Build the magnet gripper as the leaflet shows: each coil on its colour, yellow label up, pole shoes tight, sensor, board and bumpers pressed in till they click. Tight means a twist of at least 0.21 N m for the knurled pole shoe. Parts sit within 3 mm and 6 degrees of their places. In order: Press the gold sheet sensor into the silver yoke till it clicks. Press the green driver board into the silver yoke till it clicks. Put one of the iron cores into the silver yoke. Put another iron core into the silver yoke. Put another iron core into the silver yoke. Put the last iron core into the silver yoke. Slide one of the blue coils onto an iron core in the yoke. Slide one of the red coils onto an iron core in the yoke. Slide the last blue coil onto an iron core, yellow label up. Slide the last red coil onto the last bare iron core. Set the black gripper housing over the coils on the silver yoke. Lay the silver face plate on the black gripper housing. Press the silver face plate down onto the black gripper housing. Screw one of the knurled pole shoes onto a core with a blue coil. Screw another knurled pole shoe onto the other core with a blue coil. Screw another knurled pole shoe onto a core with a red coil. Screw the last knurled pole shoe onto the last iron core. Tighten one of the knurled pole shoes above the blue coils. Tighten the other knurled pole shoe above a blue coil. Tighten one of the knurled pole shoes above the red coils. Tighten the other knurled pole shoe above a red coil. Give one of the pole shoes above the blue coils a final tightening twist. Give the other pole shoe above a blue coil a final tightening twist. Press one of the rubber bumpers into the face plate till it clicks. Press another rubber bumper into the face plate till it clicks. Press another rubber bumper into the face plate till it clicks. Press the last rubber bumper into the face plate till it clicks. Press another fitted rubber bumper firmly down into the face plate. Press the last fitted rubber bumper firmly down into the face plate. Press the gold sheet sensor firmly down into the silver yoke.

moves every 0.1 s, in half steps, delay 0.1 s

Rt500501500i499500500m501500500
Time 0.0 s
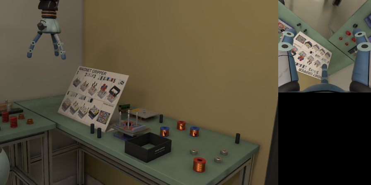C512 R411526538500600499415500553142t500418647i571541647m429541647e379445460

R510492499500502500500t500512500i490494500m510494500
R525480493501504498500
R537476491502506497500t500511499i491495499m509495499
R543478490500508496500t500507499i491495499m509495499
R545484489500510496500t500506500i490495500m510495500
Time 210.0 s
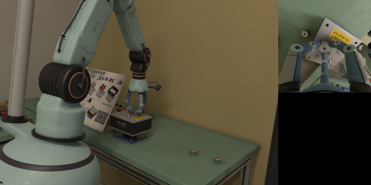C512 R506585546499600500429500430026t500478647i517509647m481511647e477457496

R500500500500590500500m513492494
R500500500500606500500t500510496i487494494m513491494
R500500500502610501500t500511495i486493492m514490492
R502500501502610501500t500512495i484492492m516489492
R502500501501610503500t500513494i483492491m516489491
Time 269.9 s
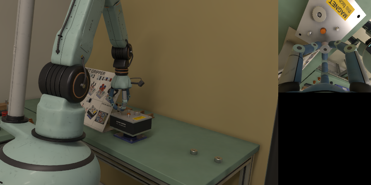C512 R487582545501600501440501420023t500482646i517510646m482511646e469453492

R500510500
R500510500
R500508500499500497500
R500508500
R500510500500500500500
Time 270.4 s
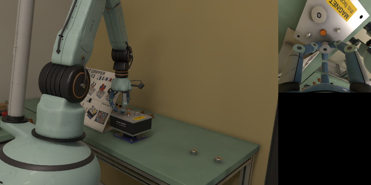C512 R487585545502600500440501420023t500482646i517510646m482511646e469454494

R500508500
hold
hold
hold
R500500500500548500500
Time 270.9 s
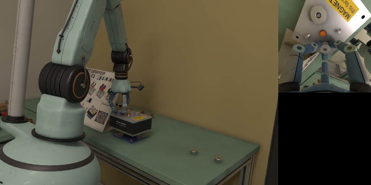C512 R487586545501600500440501420023t500482646i517510646m482511646e470455495

R500500500502598501500
R500500500502614501500
R500498500499616502500
R500498500499616502500
R500500500500616500500
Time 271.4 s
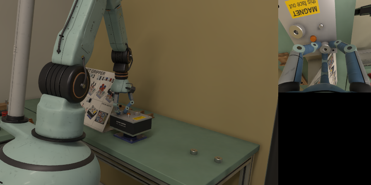C512 R487586545501600499400501510023t500482646i517510646m482511646e470455495

R499500502502616501500
R501500503502616501500
R502500501499616502500
R501500503499616502500
R501500503502616501500
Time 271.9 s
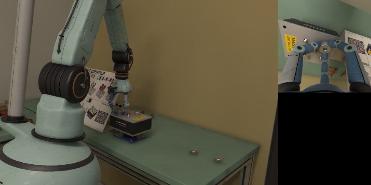C512 R487586545500600498464502593023t500481647i518509646m483511646e470455496

R502500501502616501500
R502500501502616501500
R501500503500616500500
R501500503500614500500
R503500502502616501500i482494491
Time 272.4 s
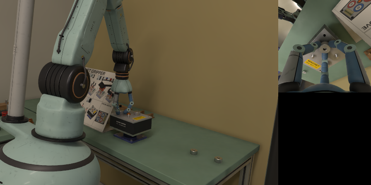C512 R487586545499600499558502581023t500481647i518509646m483510646e470455496

R503500502502616501500
R502500501502616501500
R502500501502616501500
R502498501500614500500
R502498501500616500500
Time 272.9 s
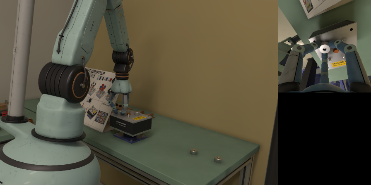C512 R487586545499600501597501474023t500481647i517510646m483510646e470455495

R502500501502616501500
R502500501502614501500
R502500501500616500500t500513494i484493492
R502500501500618500500
R502500501500608500500
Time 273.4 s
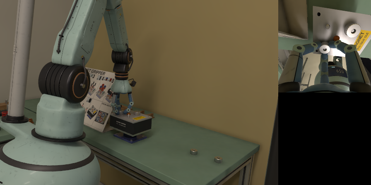C512 R487587545500600501531501405023t500481647i517510646m482510646e470455495

R502498501500566500500
R500500500500522500500
R500500500
hold
Rt500509496i488494495m514493494
Rt500503498i496498498m505498498
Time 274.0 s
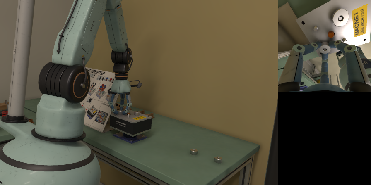C512 R487587545501600501491501400023t500482646i517510646m482510647e470455495

R501500498500498500500t500499500i501500500m499500500
R501500498500496500500t500497500i502502500m497501500
R500500500500486500500t500495500i504502500m496502500
R500496500500450500500
R500494500500410500500t500497500i502501500
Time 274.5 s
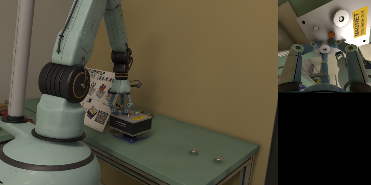C512 R487586545501600501501501400031t500477646i520512646m479512647e470454495

R500494500498392499500t500498500
R500496500498390499500
R500496500498390499500m501500500
R501496498501390498500
R500498500500390500500
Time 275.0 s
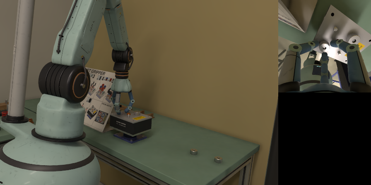C512 R487585545500600500585500448035t500475646i522513647m478513647e469454494

R500498500498392499500
R500498500499390497500
R498498499499390497500
R498498499498390499500
R500498500500390500500
